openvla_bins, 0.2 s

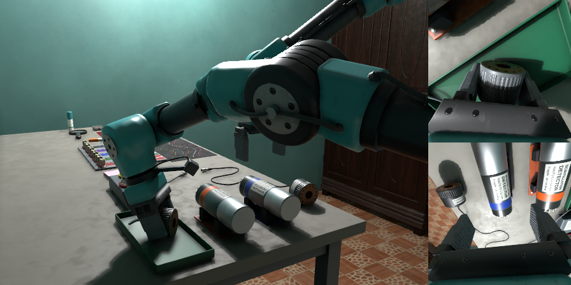R 108 22 850, 0 97 22, -88 11 -47, 94. L -106 169 751, 34 93 15, -20 23 -95, 57. Camera 359, 0 -97 -23

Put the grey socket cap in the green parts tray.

128 128 128 128 128 128 254 128 128 128 128 128 128 204
